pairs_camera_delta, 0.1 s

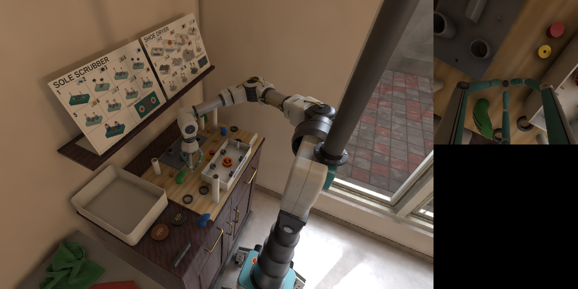R -130 121 1282, 0 72 69, 89 32 -33, 27, tips 0 -20 200, 17 10 199, -17 10 200. Base. Camera 1019, 0 -72 -69

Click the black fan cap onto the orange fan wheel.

position x=-1 y=+5 z=+4 rotation rx=+0.0 ry=-0.1 rz=+0.0 grip=-1 thumb thumb_x=+0 thumb_y=+0 thumb_z=+0 index index_x=+0 index_y=+0 index_z=+0 middle middle_x=+0 middle_y=+0 middle_z=+0 | base forward=+0 left=+0 turn_left=+0.0
